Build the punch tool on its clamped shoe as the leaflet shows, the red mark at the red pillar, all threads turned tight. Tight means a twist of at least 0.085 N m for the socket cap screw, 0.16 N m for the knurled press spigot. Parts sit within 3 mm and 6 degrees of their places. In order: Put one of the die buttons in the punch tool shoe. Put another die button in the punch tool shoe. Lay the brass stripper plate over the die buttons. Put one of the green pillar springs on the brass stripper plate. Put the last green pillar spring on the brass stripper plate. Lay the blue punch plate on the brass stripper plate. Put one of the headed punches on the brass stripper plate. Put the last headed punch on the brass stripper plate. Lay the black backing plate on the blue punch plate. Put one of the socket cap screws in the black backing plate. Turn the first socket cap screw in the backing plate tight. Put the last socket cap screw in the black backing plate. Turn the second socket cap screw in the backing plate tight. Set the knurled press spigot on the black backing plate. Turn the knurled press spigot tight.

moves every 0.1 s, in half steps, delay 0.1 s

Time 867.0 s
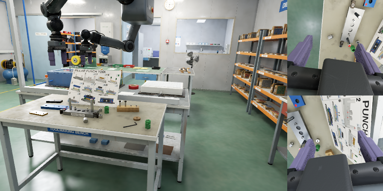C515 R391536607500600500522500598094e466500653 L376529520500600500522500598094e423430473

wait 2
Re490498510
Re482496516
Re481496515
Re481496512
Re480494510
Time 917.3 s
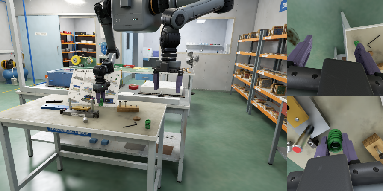C515 R425594552500600500549501587031e437515636 L525546445500600500415500553094e586447474

R407462499501450502500
R407462499501450502500
R405462500500450500500
R407462499500450500500
R408464498501452502500
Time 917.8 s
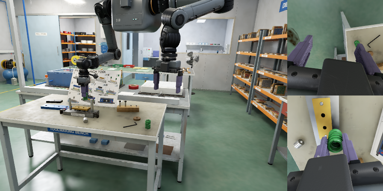C515 R399583551500600500503500600031e441516631 L526546445500600500415500553094e586447474

R423470499501460502500
R444478500500470500500
R472488500500484500500
hold
hold
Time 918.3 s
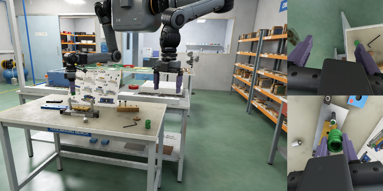C515 R381576551500600499470501596031e441519619 L526546445500600500415500553094e586447474

hold
R484504493
R468508489
R471512490
R484518493
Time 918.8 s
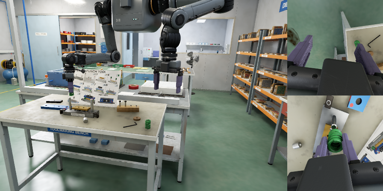C515 R377577550500600500470500596031e439520617 L526546445500600500415500553094e586447474

R495526499
R497532499
R500540500
R500548500
R500552500
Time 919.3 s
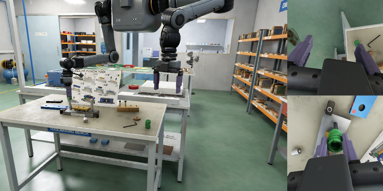C515 R375585549500600500470500596031e437521615 L526546445500600500415500553094e586447474

R500552500
R500552500
R500548500
R498534501
R498518501
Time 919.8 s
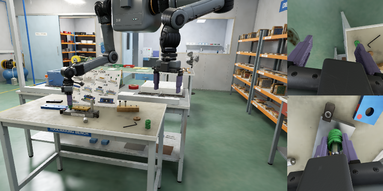C515 R375600549500600500470500596031e435521613 L526546445500600500415500553094e586447474

R500506500
hold
hold
R500502500500500500511 L497518518497508502461
L493536539495516503500
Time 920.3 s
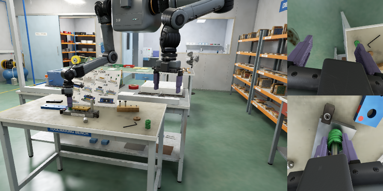C515 R375602549500600500470500596031e435521612 L525547445500600499415500553094e586447474

R500500500 L488552558494522506500
R500498500 L484562567491528508500
R500484500 L484566572489530509500
R500468500 L484564575490530511500
R500448500 L484566575493530511500
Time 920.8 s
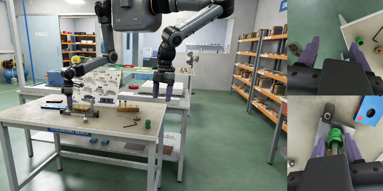C515 R375600549500600500470500596042e435521613 L521563463493599493431500572060e588452477

R500430500 L484566575493530511500
R495418496500498500500 L484566575493530511500
R487414487501494502500 L482566576493530511500
R468424465500486507500 L481566574494530513500e485540502
R452436447498478513500 L482562571494528513500
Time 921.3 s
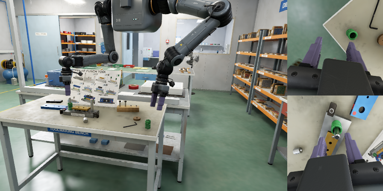C515 R373579547498600499467500594042e436521614 L517582484480598490454500589055e587461479

R446440437499474514500 L483552559494524510500
R443442436499472514500 L490540546498518508500
R443442436496472514500 L495520524499510505500
R446442437494472513500
R446442437494472513500 L500500500
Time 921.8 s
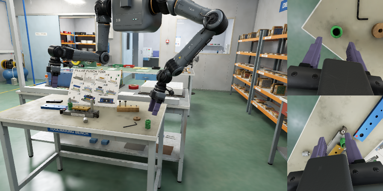C515 R358563529485599495444496583042e420522606 L514592496472595491470500595055e584470480

R443442436494474513500
R443440436494474513500
R446442437494474513500
R455452448494478510500
R469464463495482508500
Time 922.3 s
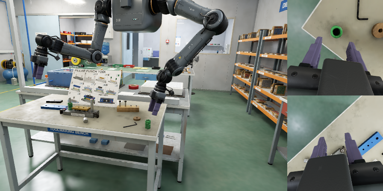C515 R342545511476596483425492565042e408519589 L513592496472595491470500595055e584470480

R486482480
R497496495498498501500
hold
hold
L490522499
